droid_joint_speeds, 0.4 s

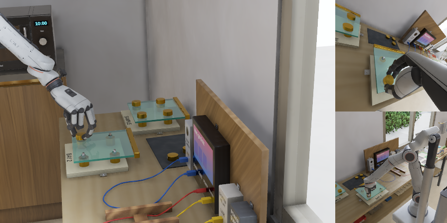R joints -35 10 128 -69 49 100, 514 176 78, 0 0 -100, 83 -55 0, 30, tips 21 40 176, 34 92 178, 8 91 177, -14 57 87, -30 57 78. Torso joints 510. Base. Camera 553 -1736 829, 14 93 -34, 99 -16 -3

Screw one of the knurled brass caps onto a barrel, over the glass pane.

[-0.08, 0.34, -0.48, 0.27, 0.90, 0.31, 0.89, 0.000, 0.000, 0.000, -0.001, -0.001, -0.002, 0.000, 0.000, 0.000, -0.002, 0.003, -0.010, -0.002, 0.003, -0.008, 0.000, 0.000, 0.000, 0.000]
